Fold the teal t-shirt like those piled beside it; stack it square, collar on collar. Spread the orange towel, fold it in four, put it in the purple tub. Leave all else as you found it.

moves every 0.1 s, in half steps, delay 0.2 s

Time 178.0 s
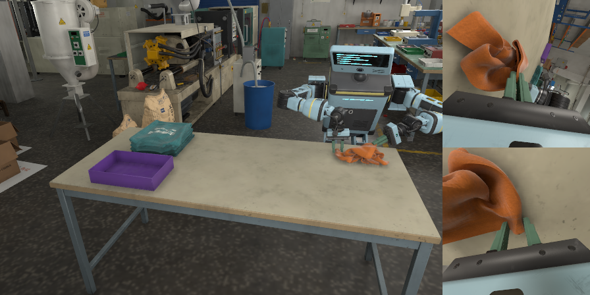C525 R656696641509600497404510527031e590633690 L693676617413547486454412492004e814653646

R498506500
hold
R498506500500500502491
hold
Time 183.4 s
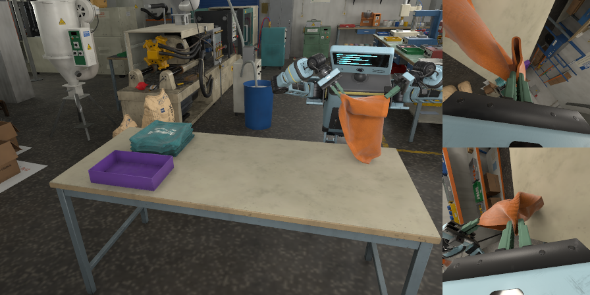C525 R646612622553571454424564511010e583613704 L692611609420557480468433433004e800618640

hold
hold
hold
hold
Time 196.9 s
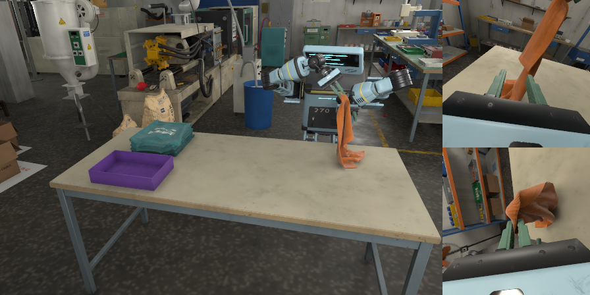C525 R646612622552572454423563511010e568606697 L666648641484518403401500516041e725600651

R518500493 B500490500
R516498495 B500491500
R514498497 B500493500
R512500497 B500494500
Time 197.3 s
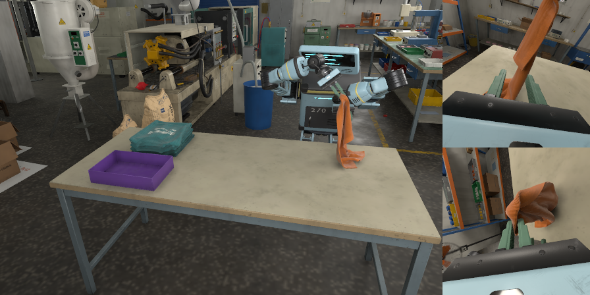C525 R646612622553572454423563511010e566605696 L662648642484518403401500516041e721600653

R512500497 B500495500
R508500498 B500496500
hold
R502498498
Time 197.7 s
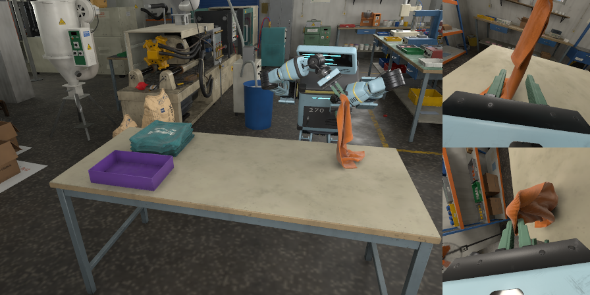C525 R646612622553572454423563511010e566605696 L660648643484518403401500516041e719600653

hold
hold
hold
hold
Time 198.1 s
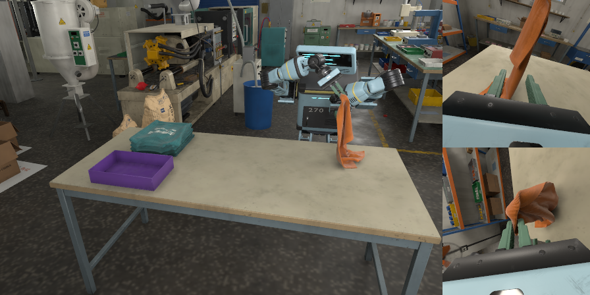C525 R646612622553572454423563511010e566605696 L659648643484518403401500516041e719600653

R500500500
hold
hold
hold
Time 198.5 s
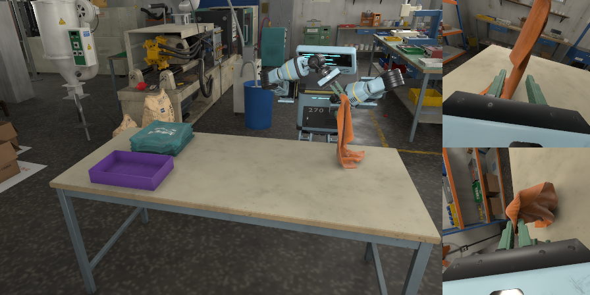C525 R646612622553572454423563511010e566605696 L659648643484518403401500516041e719600653

hold
hold
hold
hold
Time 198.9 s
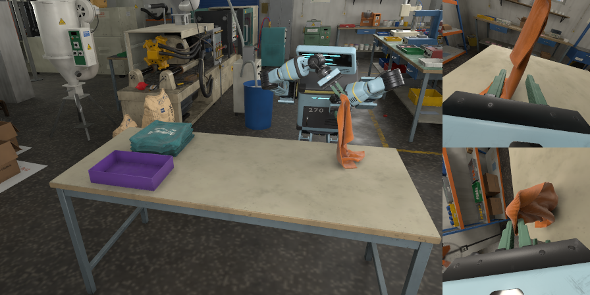C525 R646612622553572454423563511010e566605696 L659648643484518403401500516041e719600653

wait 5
R510500495
R522502491
R531504488
R533504486
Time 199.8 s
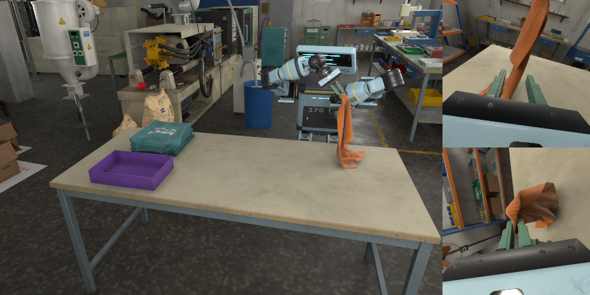C525 R648612621553572454423563511010e568605695 L659648643484518403401500516041e719600653

R533504484
R535504484498500498500
R537504484
R535504484
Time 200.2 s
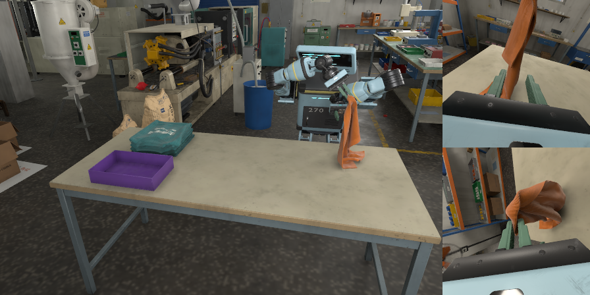C525 R656613618553571454424564511010e575605691 L659648643484518403401500516041e719600653

R535504484
R533504484
R529504485498498498500e526498491
R525504489e520496495
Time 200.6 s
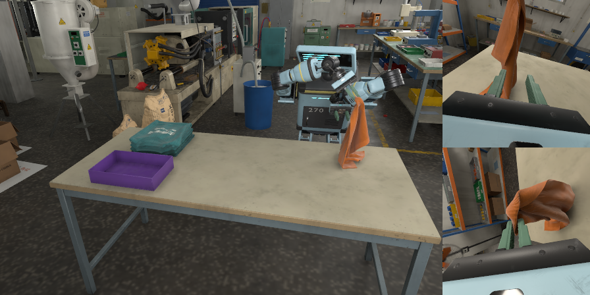C525 R663614614553571454424564511010e582605688 L659648643484518403401500516041e719600653

R514500495
hold
hold
R498500500
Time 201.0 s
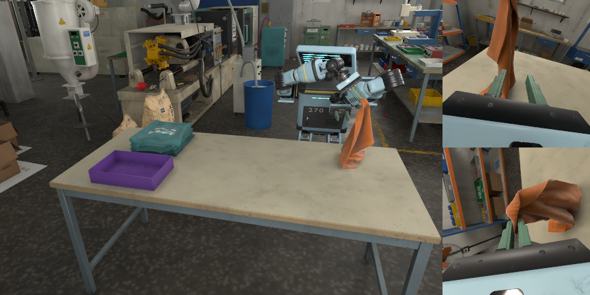C525 R667615613554571454424564510010e585604688 L659648643484518403401500516041e719600653

hold
hold
hold
hold
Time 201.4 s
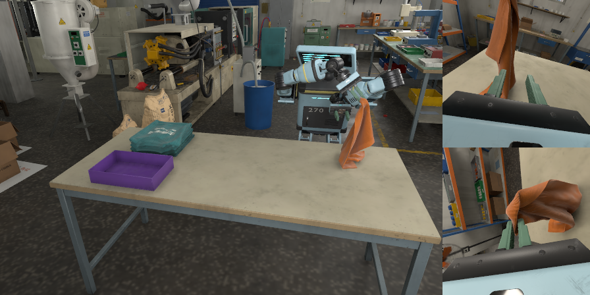C525 R667615613554570454424564510010e585604688 L659648643484518403401500516041e719600653

hold
hold
L505502490500492500500e492490506
L509504482500482500500e484482509
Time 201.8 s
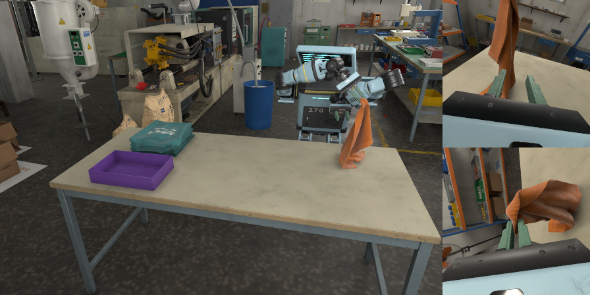C525 R667615613554571454424564510010e585604688 L659648643484518403401500516041e719600653

L509504476500478500500e477482513
L511504475502476500500e479484513
L513506475502474500500e477484513
L513506473502472500500e475488513
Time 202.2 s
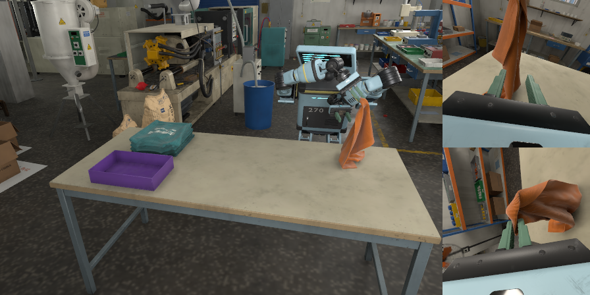C525 R667615613554571454424564510010e585604688 L662649638499518402400500501041e714596656

L514506471502470500500e475492511
L514506471502470500500e478496507
L513506473500472500500e478498507
L513506473502472500500e482500505
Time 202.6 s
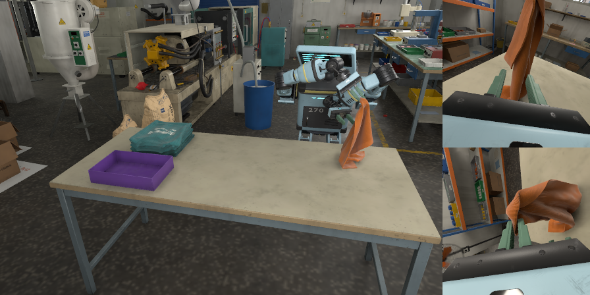C525 R667615613554571454424564510010e585604688 L665650632521519404402500479041e709595658

L513506475502472502500e482502505
L511504477502474502500e484502503
L509504480500478500500e484502503
L509504482500482500500e488504501
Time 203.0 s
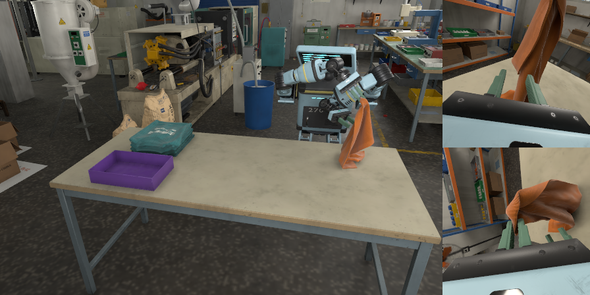C525 R667615613554571454424564510010e585604688 L668652626540521411409500459041e705595659

L505504490500490500500e494504500
Le498500500
L500500500
hold
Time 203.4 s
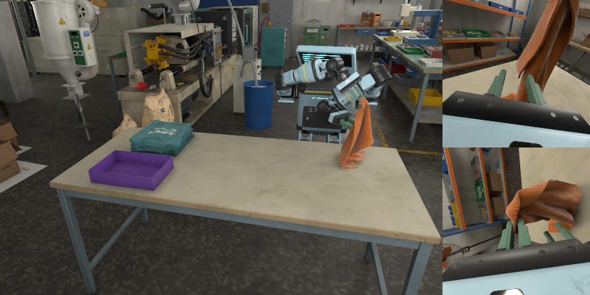C525 R667615613554571454424564510010e585604688 L669652624548520414413500451041e703595659

hold
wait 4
L504502494
L509504486
L511506483
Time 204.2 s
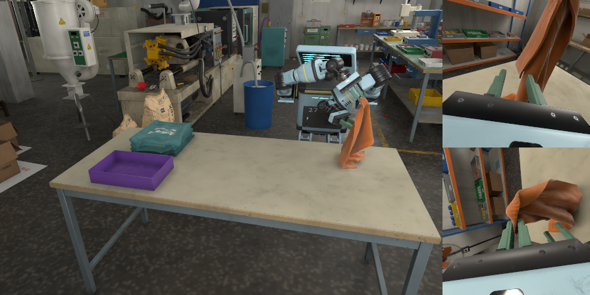C525 R667615613554570454424564510010e585604688 L669652624547520414412500452041e704595659

L511506481
L511506479
L513508479502500500500
L513508479
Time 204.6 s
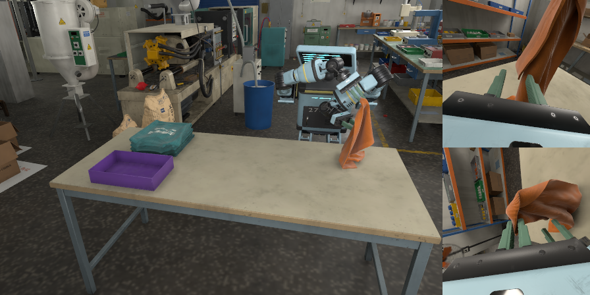C525 R667615613554570454424564510010e585604688 L671654620547520414413500451041e706596658

L513506479
L513506479
L511506481
L509506482
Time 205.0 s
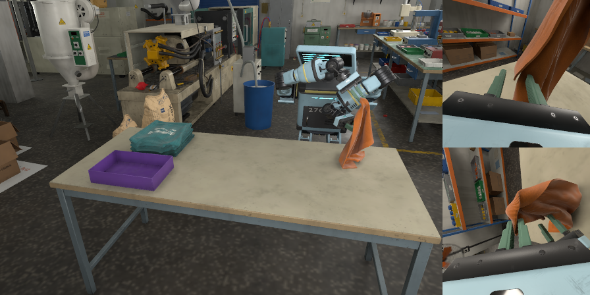C525 R667615613554570454424564510010e585604688 L674655615547521415413500451041e709597656

L509504484
hold
L502502498
Le494496504
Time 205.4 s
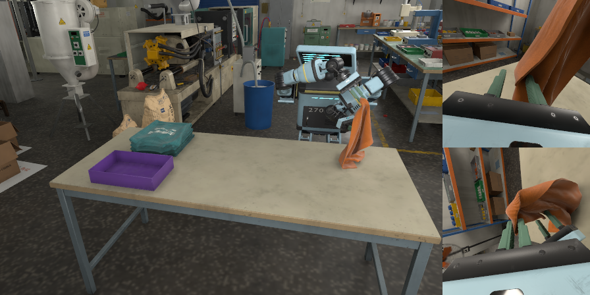C525 R667615613554571454424564510010e585604688 L676656612547521415413500451041e711598656

hold
hold
hold
hold
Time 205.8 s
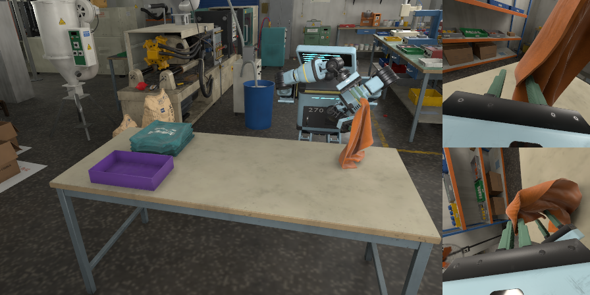C525 R667615613554571454424564510010e585604688 L676656612547521415413500452041e710597656

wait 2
L506498504500500500497
L512498507500500500494
L516500509
L517500511500498500497
L517500511
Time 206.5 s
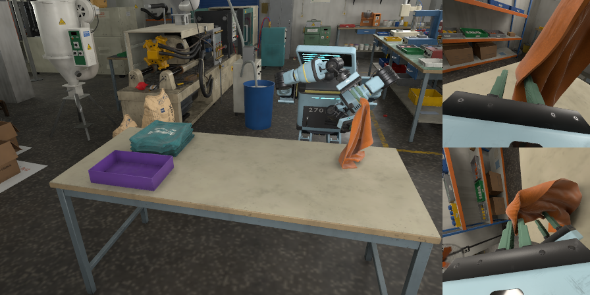C525 R667615613554570454424564510010e585604688 L678656613547521415413500452035e712597656

L517500511
L515500511
L514500509
L508500504
